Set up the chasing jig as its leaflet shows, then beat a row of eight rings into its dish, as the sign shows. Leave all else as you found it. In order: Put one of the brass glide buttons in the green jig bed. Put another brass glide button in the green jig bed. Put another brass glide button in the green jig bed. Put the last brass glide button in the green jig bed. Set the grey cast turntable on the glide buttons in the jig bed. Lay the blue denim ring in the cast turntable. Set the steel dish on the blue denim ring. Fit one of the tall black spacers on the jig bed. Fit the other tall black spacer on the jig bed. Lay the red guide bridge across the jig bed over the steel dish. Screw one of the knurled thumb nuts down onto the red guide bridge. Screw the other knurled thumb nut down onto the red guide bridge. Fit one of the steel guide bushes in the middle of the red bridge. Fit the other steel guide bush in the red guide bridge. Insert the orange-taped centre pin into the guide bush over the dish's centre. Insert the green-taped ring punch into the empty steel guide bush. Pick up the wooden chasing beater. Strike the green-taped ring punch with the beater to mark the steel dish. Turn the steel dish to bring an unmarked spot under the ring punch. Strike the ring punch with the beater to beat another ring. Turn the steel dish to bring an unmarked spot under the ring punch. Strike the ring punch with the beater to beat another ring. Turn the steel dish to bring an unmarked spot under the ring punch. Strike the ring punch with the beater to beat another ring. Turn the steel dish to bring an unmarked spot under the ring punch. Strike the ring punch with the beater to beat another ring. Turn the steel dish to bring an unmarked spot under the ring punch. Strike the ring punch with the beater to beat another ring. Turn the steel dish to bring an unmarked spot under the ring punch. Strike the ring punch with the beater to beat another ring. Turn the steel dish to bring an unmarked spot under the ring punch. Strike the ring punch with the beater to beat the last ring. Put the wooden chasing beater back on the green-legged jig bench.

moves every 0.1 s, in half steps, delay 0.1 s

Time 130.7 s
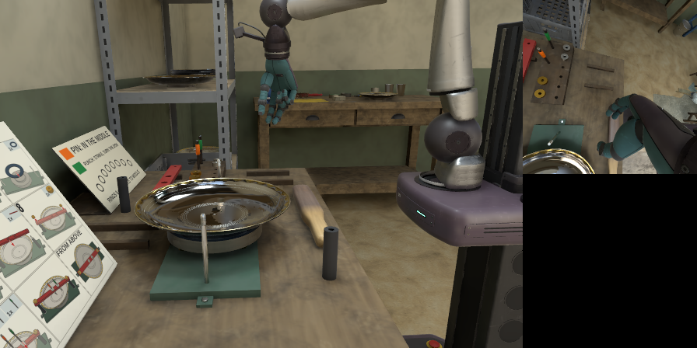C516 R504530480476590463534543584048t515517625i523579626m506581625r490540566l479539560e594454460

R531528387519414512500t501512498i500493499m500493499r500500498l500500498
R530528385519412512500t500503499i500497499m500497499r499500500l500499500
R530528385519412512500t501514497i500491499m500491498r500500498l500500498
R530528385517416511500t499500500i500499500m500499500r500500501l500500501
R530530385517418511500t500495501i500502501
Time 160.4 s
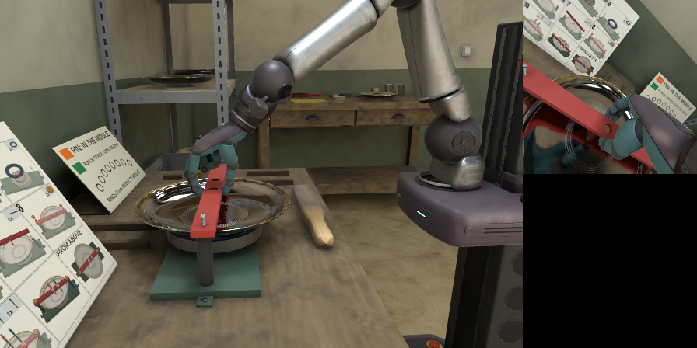C516 R476558423497600501400497497034t515522624i524571626m507571625r490542556l478542551e573460457

R502486502t500493500i500507500m500508500r500500503l500498503
R502476502t500495500i500504500m500504500r500499504l500499503
R498470504t500498500r500499507l501498505
R477466518m500499500l501499503
R453468540500504500500r500500504l500500502
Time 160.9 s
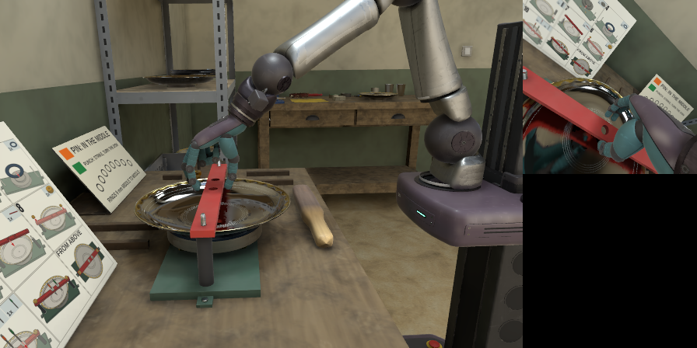C516 R475554424497600501400497497046t515516624i524577626m507577625r490540562l478540555e574459458

R428478578500508500500l500500502
R415492612498512500500r500500502
R417506639498514500500r500500502e449532559
R425516653498516498500l500500501e451534564
R439524660500518498500l500500501e457536566
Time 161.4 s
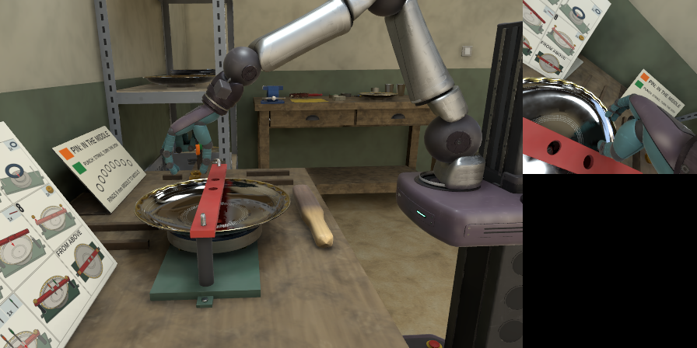C516 R459552444498600500400498504045t515517624i524577626m507577625r490540566l478540558e567463465

R451530663500518498500
R464536666500518500500l501500501
R476538667500518500500
R492544663500516500500l501499501
R507548652500516500500
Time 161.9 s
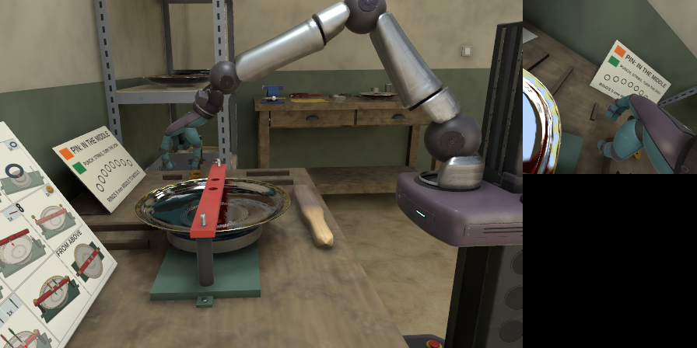C516 R450559479500600500401500517045t515517624i524577626m507577625r490540566l479540559e559471479

R518546621500512500500
R523540582500508500500
R518526543
hold
hold
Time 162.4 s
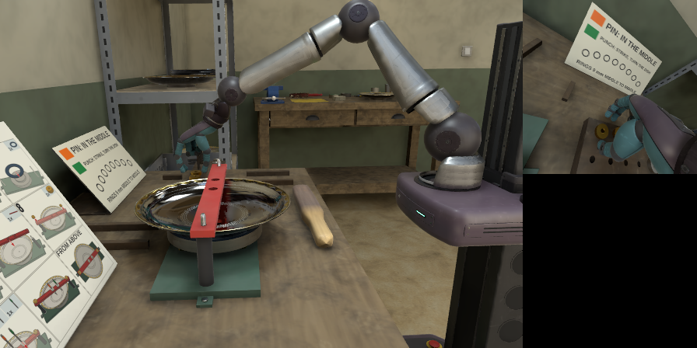C516 R453568500500600499403500524045t515517624i524577626m507577625r490540566l479539560e559475489

R502498500
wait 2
R502514500t500505500i500494500m500495500
R502528500
R502532500t500505500i500494500m500495500
R502524500t500504500i500494500m500495500
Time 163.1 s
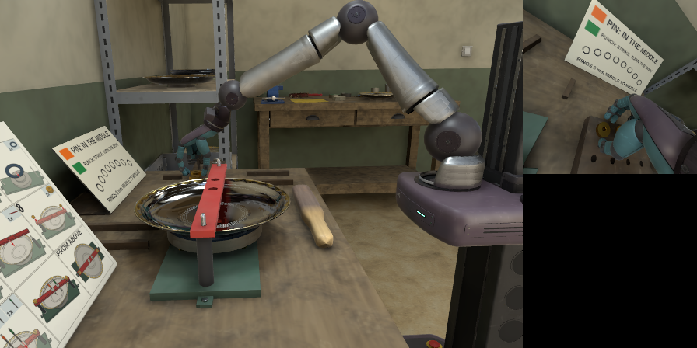C516 R453571500500600500403500524036t515521624i524572626m507572625r490540566l479539560e558476490

R502512500t500504500i500494500m500495500
Rt500504500i500493500m500495500
Rt500504500i500493500m500495500
Rt500499500i500498500m500495500
Rm500494500
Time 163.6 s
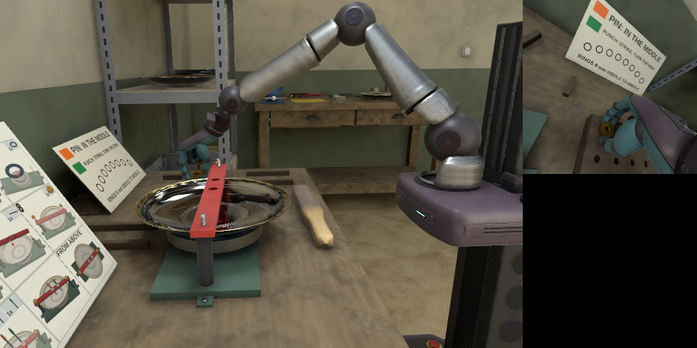C516 R453573500500600500403500524025t515524625i524564626m507565626r490540566l479539560e557477490

Rt501504500i499495499m500499500
Rt501510499i499493499m500499499r500500499l500500499
R502496498t501513497i499493498m499498498r500500497l500500497
R502484500l501500497
R502466496r500500497
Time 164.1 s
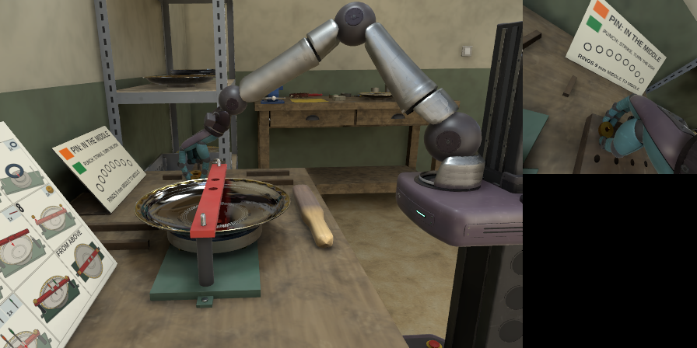C516 R453573500500600500403500524024t514525625i524563626m506564625r490540564l479539558e557477490

R504442482500494500500t501510498r500500497l501501497e524482502
R510424457500486500500i499492498m500496499e534476499
R519418418500472500500t502510498r500500497l500500498e542470498
R526420383500460500500t502511498i498492498r500500497l500500498e544470496
R530430357500442500500t502513497i498492497m500496498l500500498
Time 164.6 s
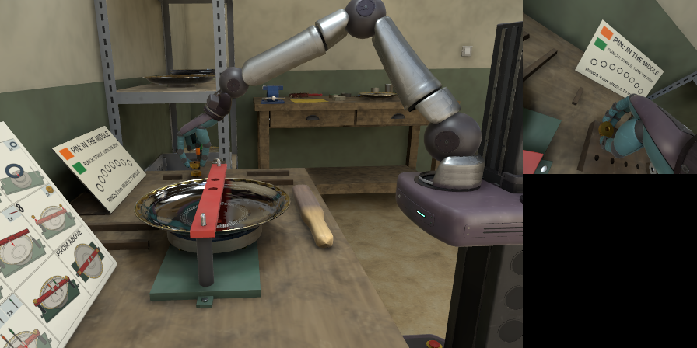C516 R455560491500600500401500514023t514525624i525563626m506563625r490540560l479539554e562473489

R531438347500428500500i498491497r500501497l500501498
R533448345500418500500
R535454341500414500500l500501499
R537460338498414500500
R535462339498418500500r499501499l500501499e462538525
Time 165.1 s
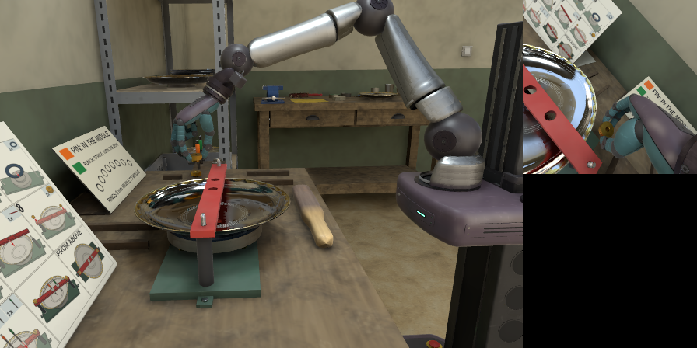C516 R462548458500600501408500460023t514525624i524562626m506563625r490541557l479541552e568471493

R535466339498420500500
R534470337498420500500
R536474336498416498500t503513498r500502499
R536476336498414498500
R534480337498414500500
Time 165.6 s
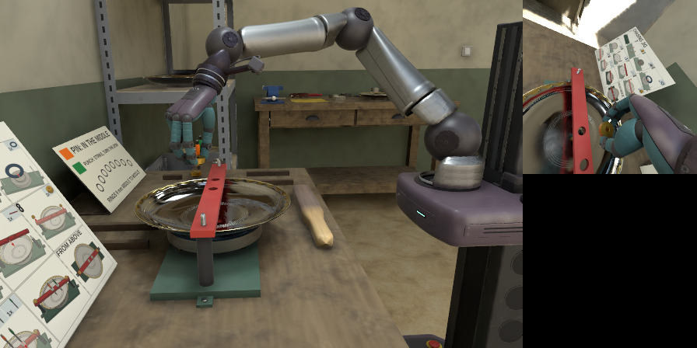C516 R469541422500600500448500414023t514525625i524562626m506563625r490543556l478542551e557479494

R534484337498418500500
R535490339500428500500e412558407
R535496348500440500500
R530504379500456500500
R521512418498472500500
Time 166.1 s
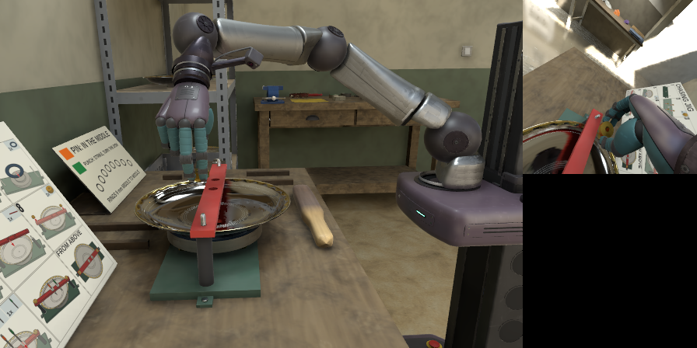C516 R476539388500600500501500400023t514525625i524562626m506563625r490543556l478542551e538491478

R510510457498486500500
R505504484498494500500
hold
hold
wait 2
R502498504
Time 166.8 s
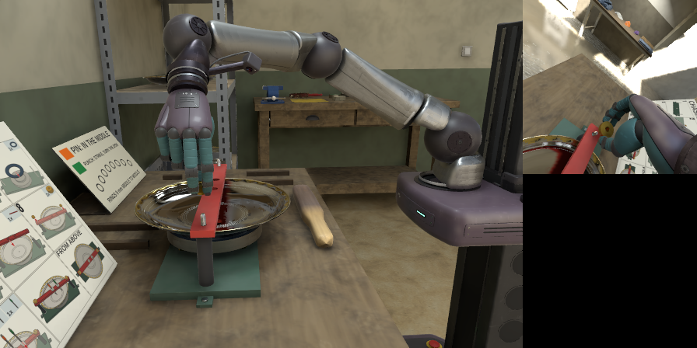C516 R477541380500600500511500401023t514525625i524562626m506563625r490543556l478542551e533495469

hold
hold
hold
R502512500506500498500
R502526500510500495500
R502534498t503514496m500497499
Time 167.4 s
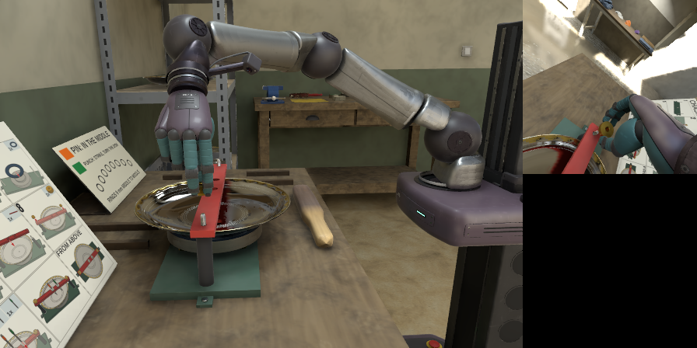C516 R477542380501600501511501401023t514525625i524562626m506563625r490543556l478542551e533495469

R500532500504500498500
R502524502
R502518502
R502514502
R502512502
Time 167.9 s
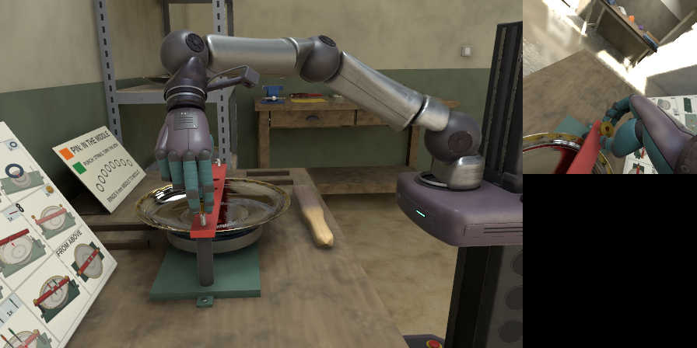C516 R478548380503600504511504401023t514525624i524563626m506563625r490543556l478542551e532497467

R502512502
R502508504
R502506504
hold
hold
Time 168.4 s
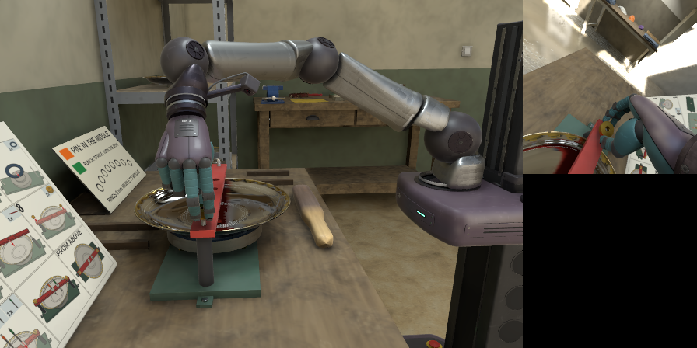C516 R478551380502600504511504401023t514526624i524563626m506564625r490543556l478542551e532498468

hold
R502504502t502509498i498492498m500497499
R502508502t501503500i499497500m500499500
R502508502t500499500i500501500m500501500
Rt500497500i500503500m500503500
Rt500495500i500505500m500505500
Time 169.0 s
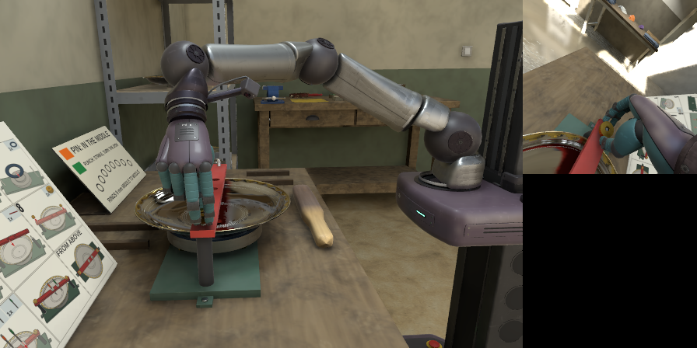C516 R477552380502600504511504401026t514524625i524564626m506565625r490543556l478542551e531498468

R502498500t501490500i500514499m500513500r500498504l500499504
R503500488496500502500t501494500i500511499m500510500l500499503
R506500475492500505500t501498500r500498507l501498505
R516500475492500505500i499501500m500501500r500500504l500500503
R526500480t500501500r500500504l500500503
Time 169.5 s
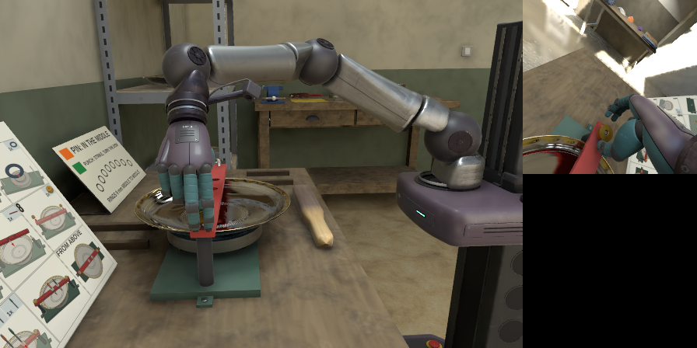C516 R478553377501600502511501401047t515515625i524577625m506577625r490541562l478540555e531498468

R528498480l500500502
R526498474t502507500r500500502
R515498467t502511500r500500502l501500501e495508482
R503498464t501514499l501500501
R487498467t498515499r500499501
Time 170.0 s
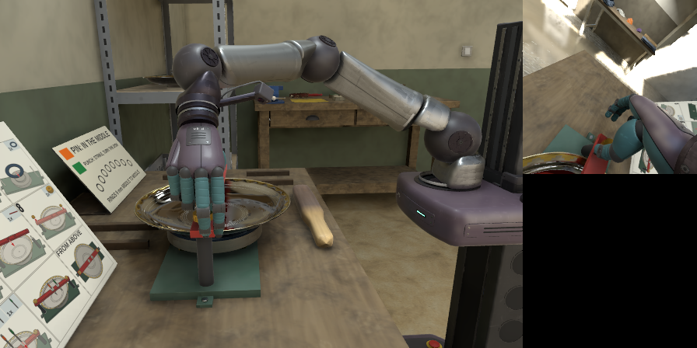C516 R482553372500600501510501401051t519510625i523577626m506577625r490541565l478540558e532497468

R474498476t495511498l500499501
R467498491t493507499
R468500505t495501499
R475498518t498496501
R480498528t500493501
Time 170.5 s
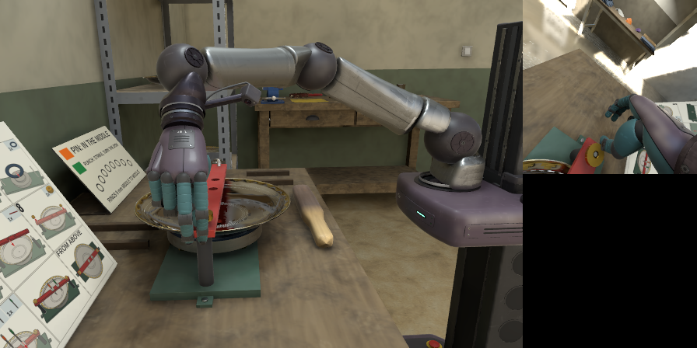C516 R476553368500600500511500401037t514525623i523577626m506577625r490540566l478539559e529501461

R491498533t501492501
R501500538t501489501
R517500535t503487502
R528500528t505487502
R537498513t508491501
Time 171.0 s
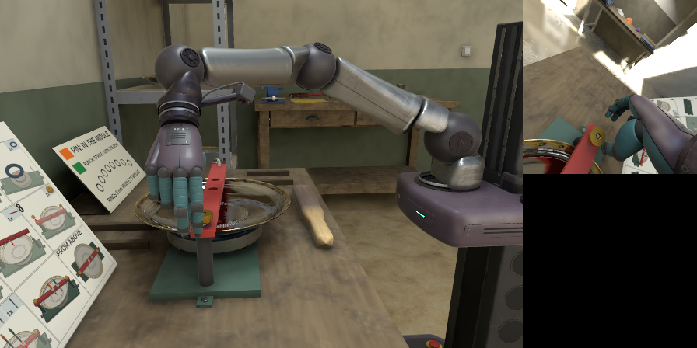C516 R475553375500600500511500401045t509517624i523577626m506577625r490540566l478539559e530501465

R540498499t508497500
R535498485t506502500
R524498478t503505500
R512498471t501507500
R499498468t499508500
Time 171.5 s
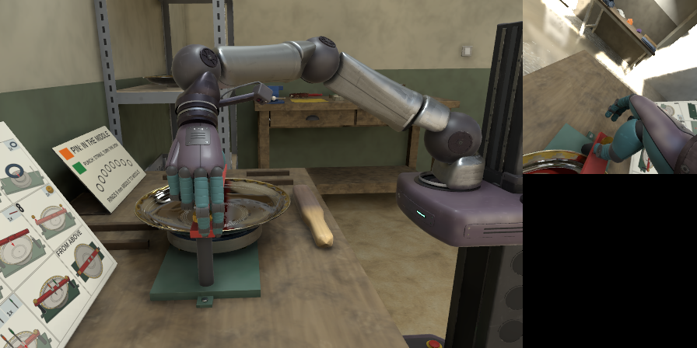C516 R482553373500600500511500401052t520510625i523577626m506577625r490540566l478539559e532497468

R486498471t497508499
R476500480t495508499
R467500493t493506499
R466500507t491503500
R470500521t491499500
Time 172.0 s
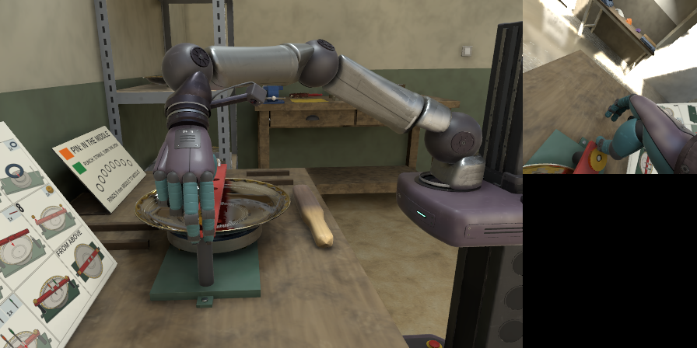C516 R478553368500600500511500401039t520522624i523577626m506577625r490540566l478539559e530499462

R476500530t492496500
R489500537t495493501
R501500538t498491501
R515500535t501489501e505496538
R526500528t504490501
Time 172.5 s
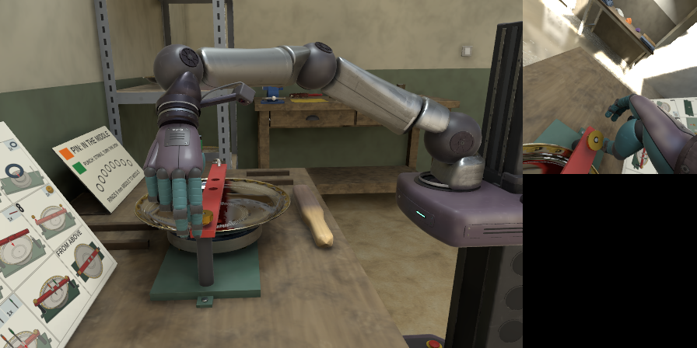C516 R475553373500600500511500401040t509522623i523577626m506577625r490540566l478539559e530501463

R533500515t506492501
R538498501t508497501
R535498487t509501501
R526498478t508505501
R513500469t506509500
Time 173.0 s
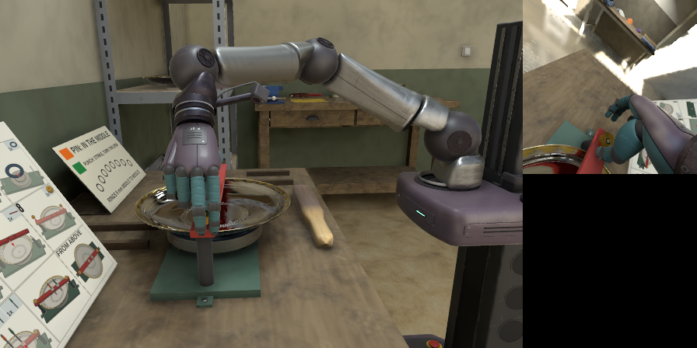C516 R481553375500600500511500401055t514507625i523577626m506577625r490540566l478539559e531498469

R501500466t503512500
R487500469t500513500
R476498478t497511499
R467498493t495508499
R466500507t493503499
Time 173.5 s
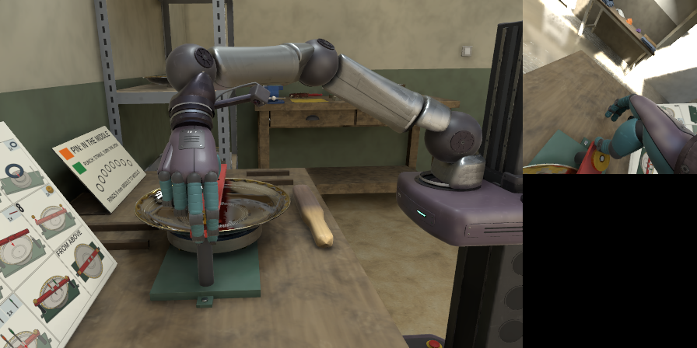C516 R480553368500600500510500401040t521521624i523577626m506577625r490540566l478539559e530499463

R473500518t493499500
R480500528t494496500
R491500535t496494501
R501500538t498491501
R517500535t501489502
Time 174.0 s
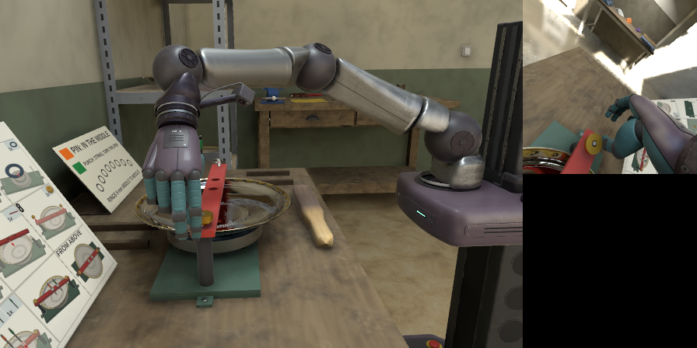C516 R474553372500600500511500401035t511526623i523577626m506577625r490540566l478539559e529501462

R526500526t503488502
R525498516t507491501
Rt509495501
Rt508499500
Rt505502500
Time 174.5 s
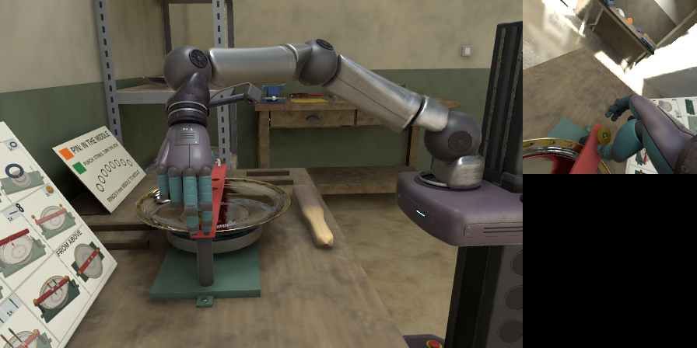C516 R477553376500600500511500401051t514511625i523577626m506577625r490540566l478539559e531499468

Rt504504500
Rt503506500
R510498499t502507500
R522498494t501508499
R529498488t500509499
R528498478t500510499
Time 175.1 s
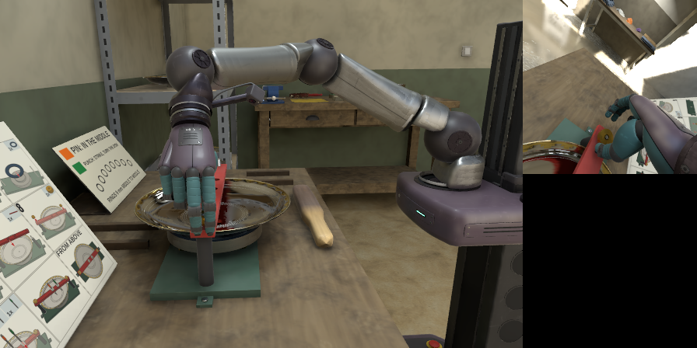C516 R479553376500600500511500401051t517511625i523577626m506577625r490540566l478539559e531498468

R520498470t500512499
R505498465t499513499
R491498469t496512499
R478498476
R471500488t495502500
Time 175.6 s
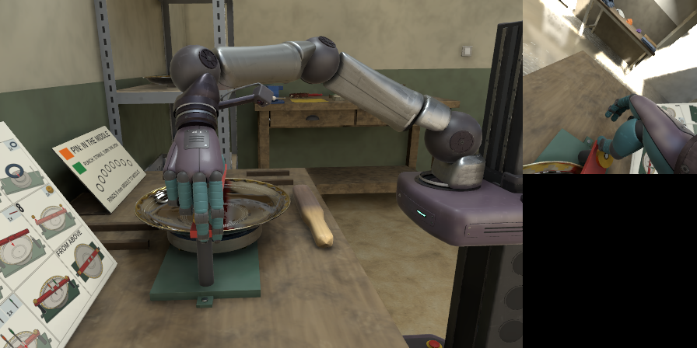C516 R481553369500600500511500401038t518524624i523577626m506577625r490540566l478539559e531498465

R470498501t497497500
R473498512t499494501e489522493
R478498522t500492501
R487500531t499491501
R497500538t500489501
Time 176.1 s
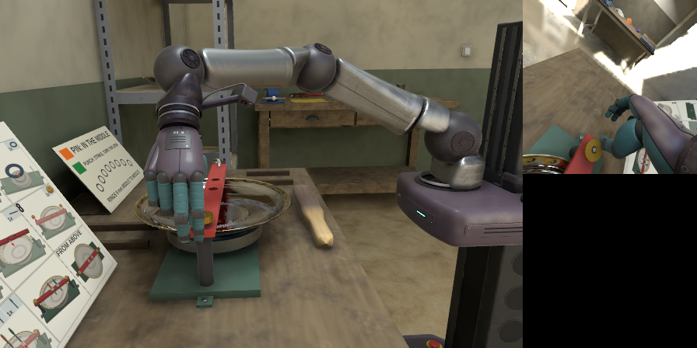C516 R475553369500600500511500401036t514526623i523577626m506577625r490540566l478539559e529501461

R511500539t501487501
R525500532t504486501
R536498519t507489501
R540498503t508495501
R535498489t506500501
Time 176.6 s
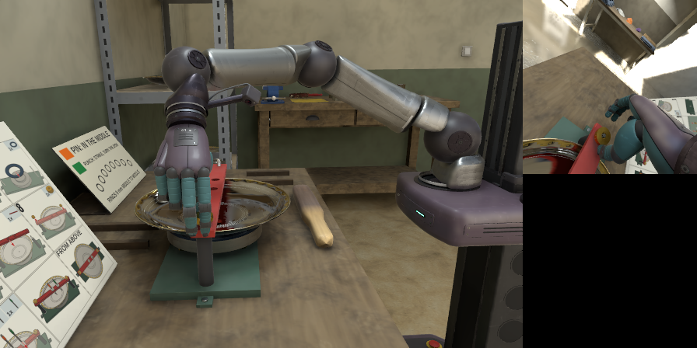C516 R478553376500600500511500401052t513509624i523577626m506577625r490540566l478539559e530500468

R526500480t504504500
R516498473t502506500
R503498470t500507500
R490498471t498508500
R478498476t495509500
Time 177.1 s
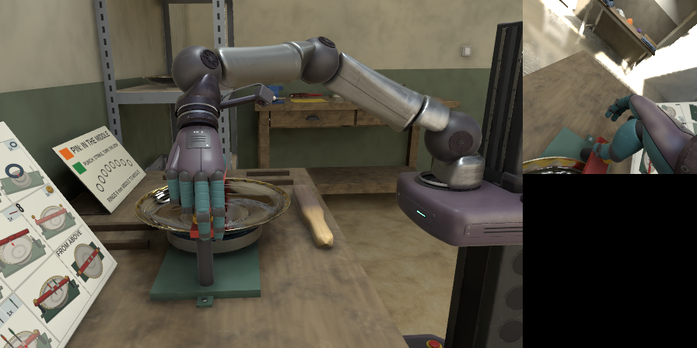C516 R482553371500600500511500401051t522510625i523577626m506577625r490540566l478539559e531498467

R469498487t493509499
R464500503
R469502517t491501499
R474502530t492498500
R487500535t493494501
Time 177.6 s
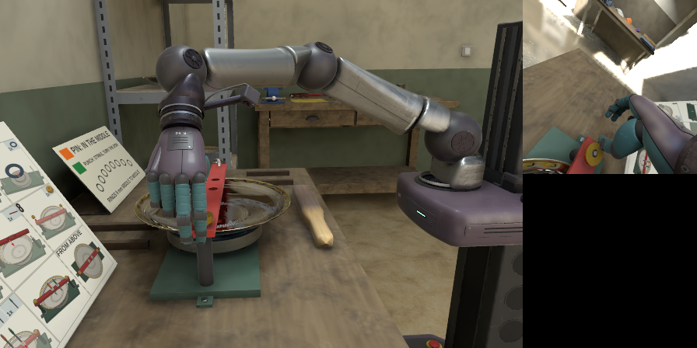C516 R476553369500600500511500401037t516525623i523577626m506577625r490540566l478539559e529501461

R499500540t496492501
R513500537t500490501
R525500530t503490501
R532500517t506491501
R538500503t508495501
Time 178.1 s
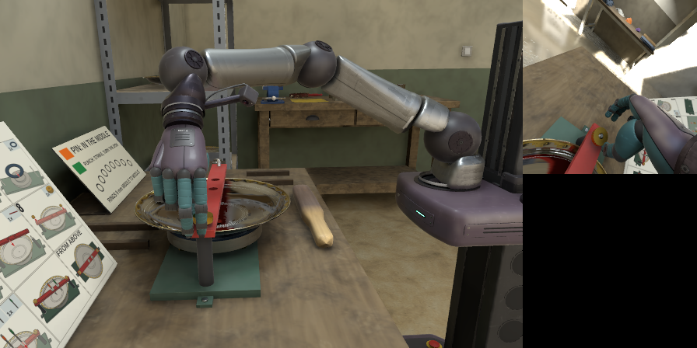C516 R476553375500600500511500401047t506515624i523577626m506577625r490540566l478539559e530500466

R535500489t510500501
R528498478t509504501e500500496
R515498469t507508500
R503498466t504511500
R489498469t500513500
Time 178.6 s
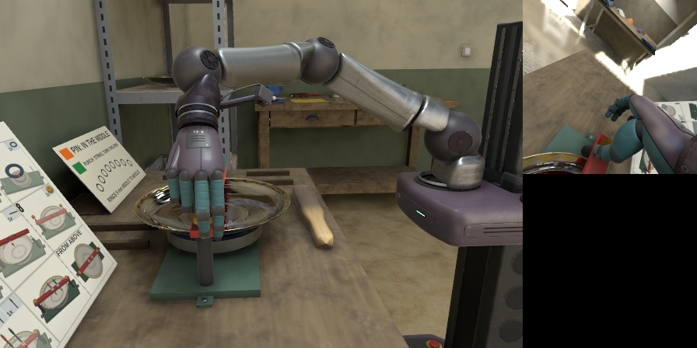C516 R482554372500600500511500401054t520508625i523577626m506577625r490540566l478539559e531498468

R476500478t497512499
R469500491t495509499
R466500505t493504499
R471492510t493500500
R475476510t494497500
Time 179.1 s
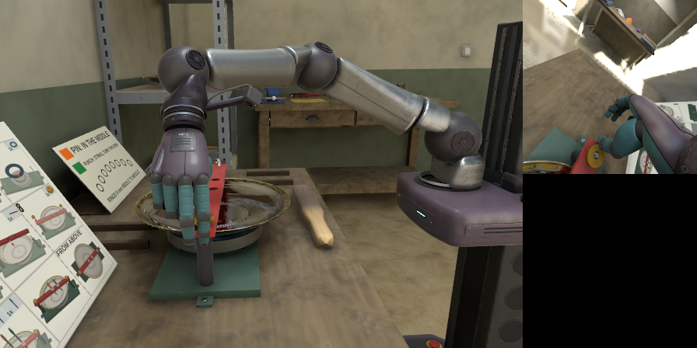C516 R477553368500600500511500401037t518525623i523577626m506577625r490540566l478539559e529501461

R492470529t496495501
R516474565t499495501
R525486580t501496501
R521494560t502497500
hold
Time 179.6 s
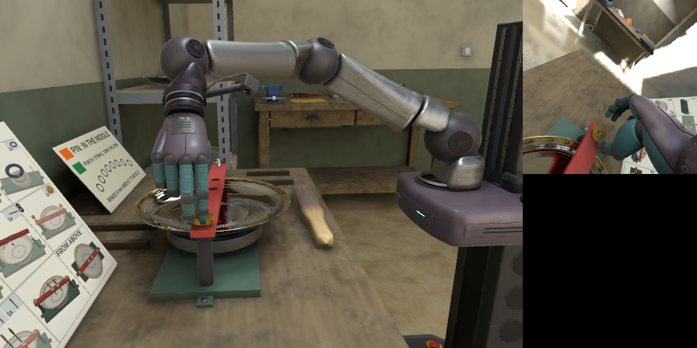C516 R477549379500600500511500401043t514519625i523577626m506577625r490540566l478539559e531498468

hold
R502498502
hold
R502500502t500505500i500494500m500495500
R502512502
R502526502i500494500m500495500
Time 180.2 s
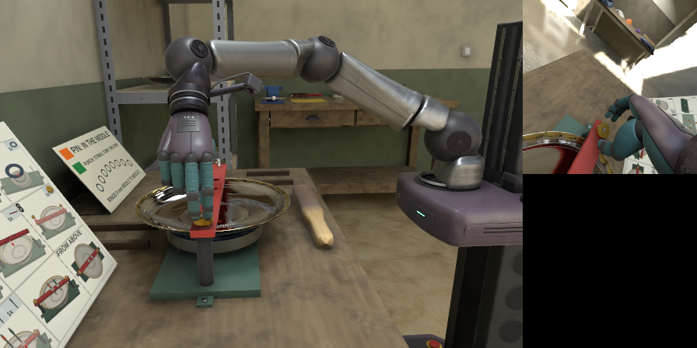C516 R477550380500600500511500401039t515520624i523573626m506574625r490540566l478539559e532497471

R500526502t500504500i500494500m500495500
R500518502t500504500i500494500m500495500
R502508502t500504500i500494500m500495500
R502502502t500504500i500494500m500495500
Rt500504500i500499499m500495500
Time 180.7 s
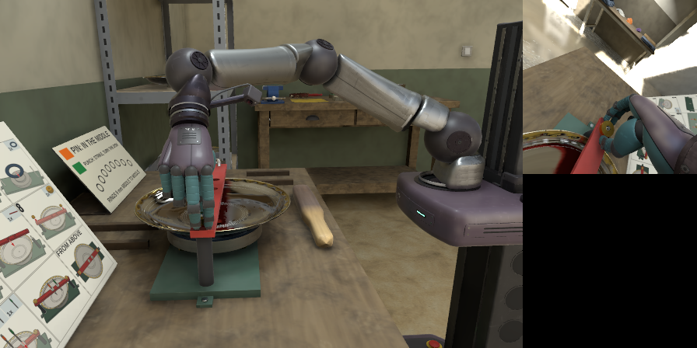C516 R477554380500600500511500401026t515525624i524565626m506566625r490540566l478539559e532499471

Rt500504499i500495499m500498499
Rt501515496i499490497m500494497r500500498l501501498
Rt502520494i498487496m500491496r500500497
Ri498488496r500500497l501501497
Rt501520494i498487496m500490496r500500497
Rr500500497l500500498
Rr500500497l500500498
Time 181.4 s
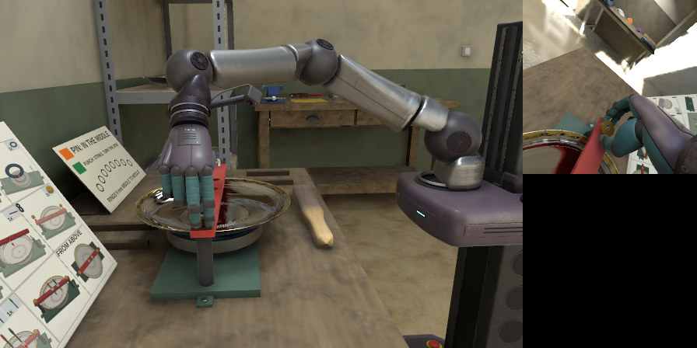C516 R477554380500600500511500401022t516527624i524564626m506564625r490540563l479540556e532499471

R502498502500522502500
R502498502500564502500r500501497l500501498e540442521
R502498502500602502500
R502500502500624500500
R502500502500626500500t503521494r500501498l500501498
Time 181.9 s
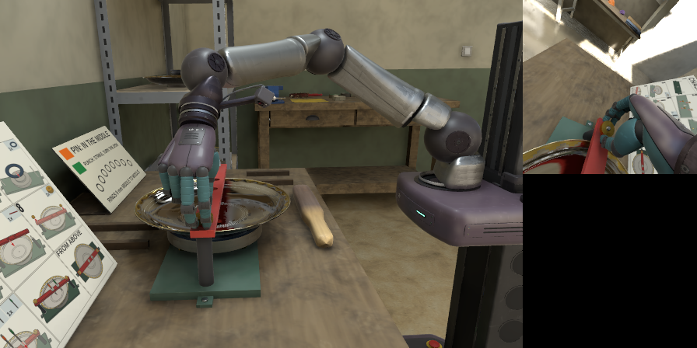C516 R477554380500600501481501402022t514527624i524563626m506564625r490541558l478541553e537490473

R502500504498622502500t504522493
R502500504498618502500t506526491i497486495m499488495
R502500504500616502500t507528490i497485495m499487495r499501499e593442362
R502498504500616502500
R500498504500622502500r500501499
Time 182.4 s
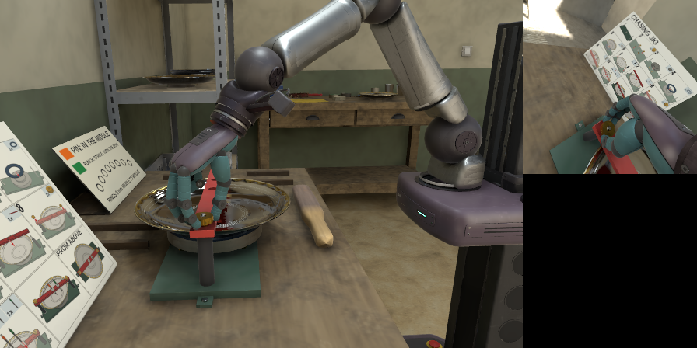C516 R478554380501600500411501454021t513528624i524563625m506564625r490542556l478542551e560467450

R500498504502628502500
R502498502502632502500
R502498502502632502500
R502498504502632502500e460572403
R502498504502634500500t511528490
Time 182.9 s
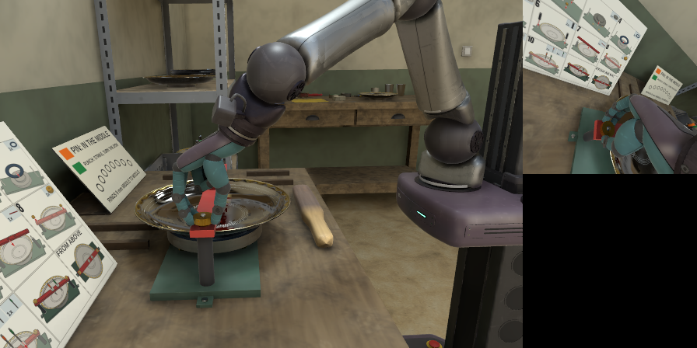C516 R477554380500600499410500544020t511528624i525562626m506564625r490543556l478542551e565470426

R504498506502634500500
R502498504500486500500t516528490m500486494
Rt519528490
R504496502
hold
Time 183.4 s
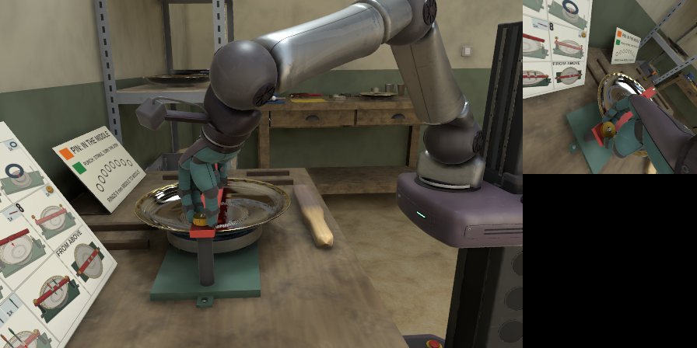C516 R477554380500600500440500580020t509527624i525561625m507564625r490543556l478542551e560478417

Ri496484494m499488495
Rt510524492i497487495m499491496
Rt504509498i499495499m500496499
R500496500t500499500i500501500m501501500
Rt500497500i500503500m501503500
Rt501496500i500505500m500505500
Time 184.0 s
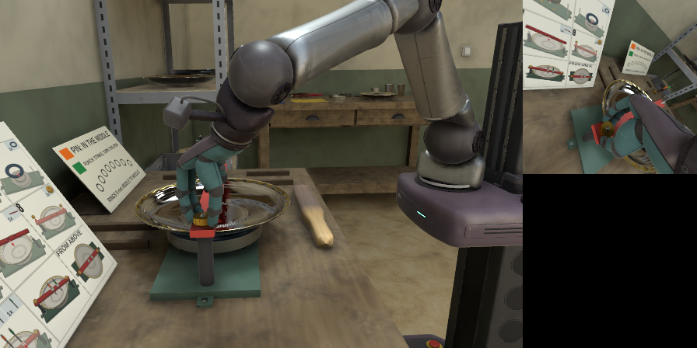C516 R477554380500600500430500571023t512525624i525563626m507564625r490543556l478542551e562476419

R502492500t502489500i500515500m500513500r500498503l500500502
R502486500t502491500i499512500m500511500r500498506l501498505
R502478502t501496500m500506500r500499505l500499503
R502470504t501501500r500500503l501498505
R498466528i499500500r500500502
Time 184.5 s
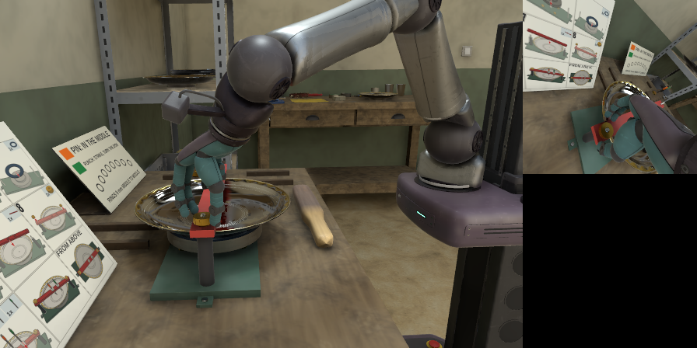C516 R477552380500600500429500571047t514515624i524577626m507576625r490541561l478540555e562475419

R491462557500498500500r500500502
R482468600500494500500r500500502l500500502
R477478632500490500500r500500502
R473488655500488500500r500500502e519458583
R472494663500486500500r500500502
